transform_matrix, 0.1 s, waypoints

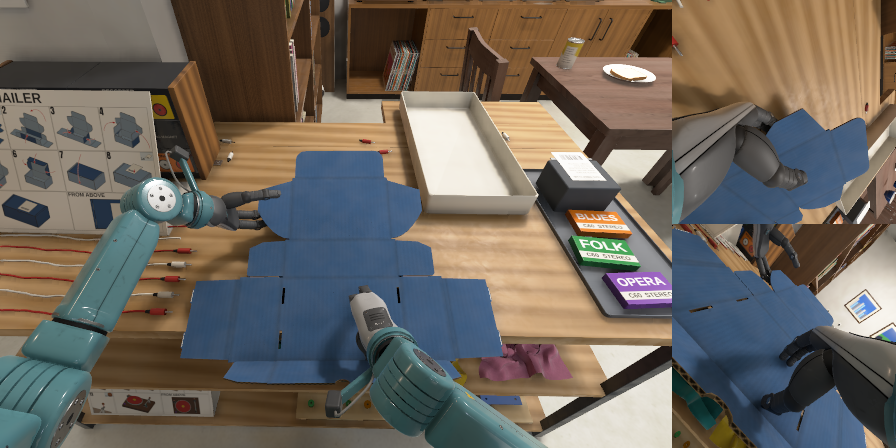R 421 -47 18, 26 0 -96, 95 17 26, 60, tips 15 9 124, 22 84 126, 4 84 125. L 642 126 105, 37 -93 -8, -29 -20 94, 61, tips 15 -9 125, 21 -85 125, 4 -85 126. Base. Head 0 46. Camera 151 0 554, 70 0 -72, 0 -100 0
right matrix: -0.166 0.950 0.263 0.421 0.985 0.173 -0.001 -0.047 -0.047 0.259 -0.965 0.018; gripper: 0.060; thumb: 0.015 0.009 0.124; index: 0.022 0.084 0.126; middle: 0.004 0.084 0.125
left matrix: 0.883 -0.290 0.370 0.642 0.321 -0.201 -0.925 0.126 0.343 0.936 -0.085 0.105; gripper: 0.061; thumb: 0.015 -0.009 0.125; index: 0.021 -0.085 0.125; middle: 0.004 -0.085 0.126
base: 0.000 0.000 0.000
head: 0.000 0.800

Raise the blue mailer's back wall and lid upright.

right matrix: -0.164 0.984 0.067 0.424 0.986 0.165 0.000 -0.048 -0.011 0.066 -0.998 0.011; gripper: 0.061; thumb: 0.019 0.010 0.124; index: 0.021 0.084 0.126; middle: 0.003 0.087 0.126
left matrix: 0.883 -0.289 0.368 0.643 0.321 -0.200 -0.926 0.127 0.342 0.936 -0.084 0.105; gripper: 0.059; thumb: 0.016 -0.009 0.124; index: 0.021 -0.083 0.125
head: 0.001 0.801
